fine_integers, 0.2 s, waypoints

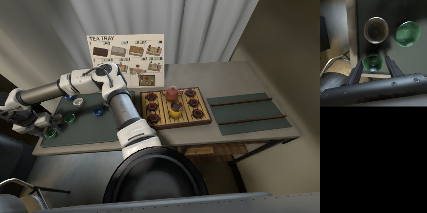R 526 499 40, 0 1 -100, 31 -95 -1, 60. Base. Camera 242 -5 607, 58 -4 -82, -6 -100 0
52564,49911,4048,-30938,-4978,-3,6023,0,0,0

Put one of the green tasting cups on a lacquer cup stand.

52592,49891,4135,-30939,-4978,-6,4323,13,56,-1
